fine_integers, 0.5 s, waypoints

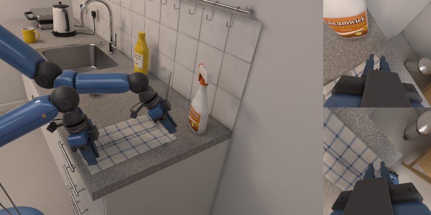R 590 72 54, 26 5 -97, 19 -98 0, 21. L 812 300 55, 61 6 -79, 9 -100 0, 20. Camera 878 -470 631, -12 84 -53, 98 19 7
59019,7215,5355,-30708,-3015,-4092,2090,81164,30001,5517,-29431,-1253,-9977,2049

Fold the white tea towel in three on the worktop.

59391,6796,3119,-31106,-50,-4134,2090,81464,29670,3364,-29282,-1426,-10470,2048
